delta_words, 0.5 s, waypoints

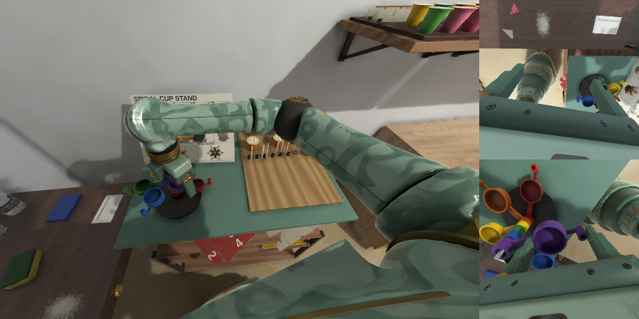R -167 386 253, 0 100 -1, 77 0 -63, 83. L -472 230 72, 0 100 0, 11 0 99, 110. Base. Camera 577, 0 75 67, 100 0 0

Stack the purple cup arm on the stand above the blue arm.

R down 5 tipaway 0 open 13 L right 0 tipaway 0 B500500500
